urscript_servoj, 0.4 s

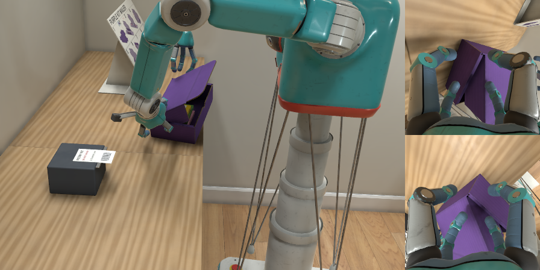R joints 83 53 -85 111 -93 66 84, 434 -138 952, 9 17 -98, -99 15 -6, 63, tips 0 -37 123, 38 0 123, 0 39 123, -20 0 119. L joints 99 39 -142 94 -125 -33 91, 452 103 877, 2 -78 -63, 90 -26 36, 64, tips 0 38 123, 39 0 123, 0 -40 124, -39 0 123. Torso joints 478. Base. Camera 209 1267 1433, 8 -89 -45, -99 -12 6
servoj([1.4566, 0.9248, -1.4751, 1.9404, -1.6288, 1.1473, 1.4625]) # right
rq_move(128) # right
set_thumb([0.000, -0.037, 0.123]) # right
set_index([0.038, 0.000, 0.123]) # right
set_middle([0.000, 0.039, 0.123]) # right
set_ring([-0.020, 0.000, 0.119]) # right
servoj([1.7281, 0.6751, -2.4752, 1.6399, -2.1753, -0.5691, 1.5901]) # left
rq_move(126) # left
set_thumb([0.000, 0.038, 0.123]) # left
set_index([0.039, 0.000, 0.123]) # left
set_middle([0.000, -0.040, 0.124]) # left
set_ring([-0.039, 0.000, 0.123]) # left
set_torso([0.478])
set_base([0.000, 0.000, 0.0000])

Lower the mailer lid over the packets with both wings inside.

servoj([1.5768, 0.8642, -1.4903, 2.0784, -1.7086, 1.2557, 1.2431]) # right
rq_move(131) # right
set_thumb([0.000, -0.038, 0.123]) # right
set_middle([0.000, 0.038, 0.123]) # right
set_ring([-0.038, 0.000, 0.123]) # right
servoj([1.7257, 0.6774, -2.4692, 1.6456, -2.1710, -0.5541, 1.5768]) # left
rq_move(128) # left
set_thumb([0.000, 0.038, 0.124]) # left
set_index([0.038, 0.000, 0.123]) # left
set_middle([0.000, -0.039, 0.123]) # left
set_ring([-0.036, 0.000, 0.123]) # left
set_base([0.000, 0.000, 0.0003])
